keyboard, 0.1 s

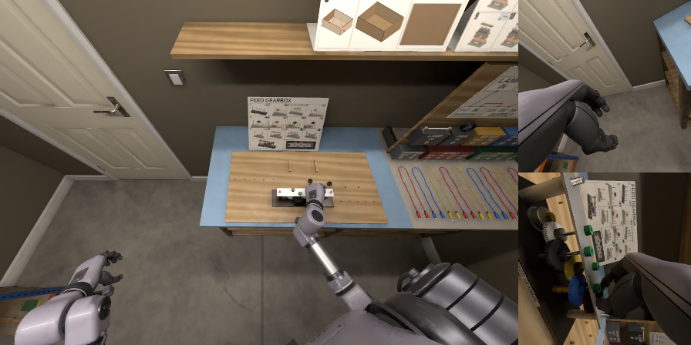R 274 748 291, 64 71 29, -25 -17 95, 2, tips 14 35 124, 21 59 126, 5 45 63, -12 42 56, -28 39 52. L -477 665 -10, 0 100 0, 49 0 -87, 44, tips 15 -18 124, 23 -76 126, 5 -76 125, -13 -76 122, -34 -77 109. Base. Head -29 62. Camera 871, 0 88 47, 100 0 0

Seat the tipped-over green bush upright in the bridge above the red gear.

R> r12 x2 thumb 0 2 -1 index 0 -3 -2 middle 0 0 -1
